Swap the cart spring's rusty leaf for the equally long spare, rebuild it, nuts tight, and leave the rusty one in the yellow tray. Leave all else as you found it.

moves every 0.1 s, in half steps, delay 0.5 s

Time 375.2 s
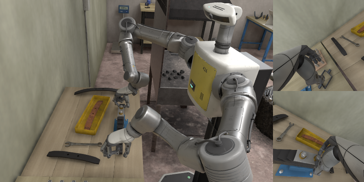C532 R486697528501600501402501522011t516531622i518570623m507547580r489544571e494591586 L488675413500600500600500502051t513483634i526416635m507416635r489456572e558600339

R494496492494400500500i499500500
R494494498498434499500t501505500i500502500
R499494502500474497500t500501500i500499500
Rt500505498i501494498m500500499r500500499
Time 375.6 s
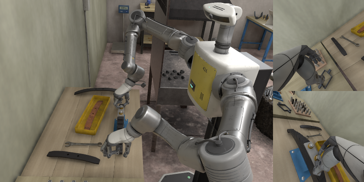C532 R487697528500600502422502438011t516531622i518570623m507547580r489544571e509584604 L488675413500600500600500502051t513483634i526416635m507416635r489456572e558600339

R502498504498504499500t501509497i502489497m500500496r500500497
R502498501500532500500t501512496i502489496
R503500497501568498500t500508497i501493497m500500496r500500497
R506500500501590498500t501510496i501492497m500500497r500500497e563596622
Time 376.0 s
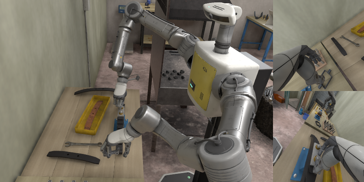C532 R486697527499600500479500402008t517534623i518570623m507547580r489544571e501569587 L488676413500600500600500502051t513483634i526416635m507416635r489456572e558600339

R506498505500602500500t501513496m500500497r500500497e553608594
R505496504500612503500t501512496m500500497r500500497e512592537
R503496500500618503500t501510497i502490496m500500497r500501497
R503498497499622504500t500508497m500500497r500501497e440574447
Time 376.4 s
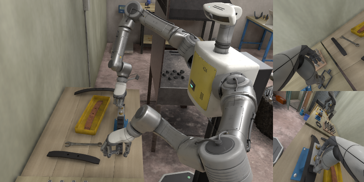C532 R486697527500600500472500404003t517536622i519564622m507547576r489544569e503570590 L488675413500600500600500502051t513483634i526416635m507416635r489456572e558600339

R503498497500624503500t501509497m500500497r500501497
R503500497502622501500t500509497m500501497
R504500498502622501500t500510497r500501498
R505500497502620501500t501510497m500501499e449552413
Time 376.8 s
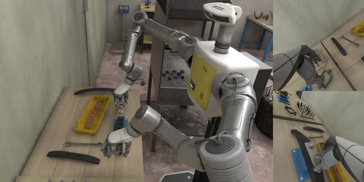C532 R486697528501600501415502447002t518538621i519566623m507547573r489544565e511590608 L488675413500600500600500502051t513483634i526416635m507416635r489456572e558600339

R505500497503620500500t501510497r499501499e447500406
R505500497503620500500t501510496e453464405
R503498497503622500500t501510496e469466435
R503498497501622498500t501509496
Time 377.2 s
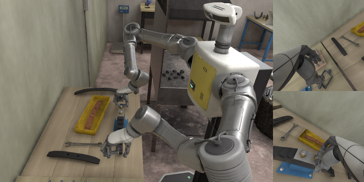C532 R486696528501600499406501534003t518537622i519564623m507547569r489545562e499605595 L488675413500600500600500502051t513483634i526416635m507416635r489456572e558600339

R501498498500620500500t501509497
R501498498500620500500
R501500498498620499500e518532534
R501500498498618499500
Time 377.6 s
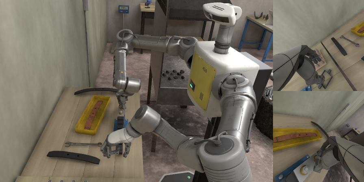C532 R487697527500600499468501595003t518538622i519565623m507548568r489546560e489608577 L488675413500600500600500502051t513483634i526416635m507416635r489456572e558600339

R501498498499618502500
R500498500499618502500
R500498500499620502500
R500500500499620502500
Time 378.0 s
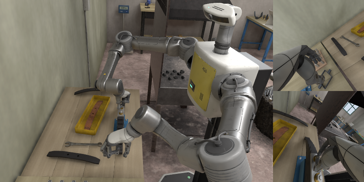C532 R487696527500600501555500584003t518538622i519565623m507548568r488546560e489612577 L488675413500600500600500502051t513483634i526416635m507416635r489456572e558600339

R502500501497620500500
R502498501497620500500
R502498501499620502500
R502500501499618502500
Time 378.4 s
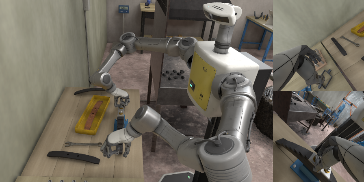C532 R486696527500600501600500510003t518538622i519565623m507548568r488546560e496616590 L488675413500600500600500502051t513483634i526416635m507416635r489456572e558600339

R502500501499610502500
R503498503499600502500t501509497i501491496
R504498501497570500500t500504499i500496498
R503498500497530500500t500501500i499500500
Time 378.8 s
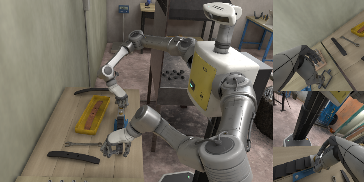C532 R486696527500600501569500428003t518537622i519564623m507548568r488546560e510616607 L488675413500600500600500502051t513483634i526416635m507416635r489456572e558600339

Rt500500499i500501500
Ri500502500
Rt500499499
Rt500498500i500503500
